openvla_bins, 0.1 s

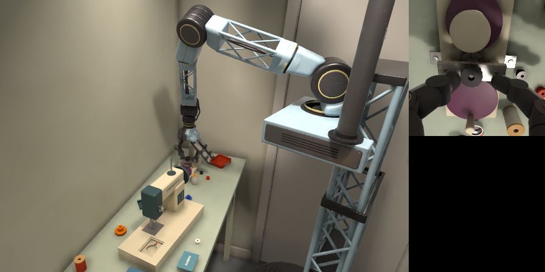R -86 111 1515, -4 91 42, 95 17 -27, 39, tips 0 -33 176, 30 124 157, 0 29 177, -30 124 157. Camera 817, 3 -91 -42

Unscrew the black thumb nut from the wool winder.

124 128 128 128 128 128 63 128 129 128 128 128 128 128 128 128 128 128 128
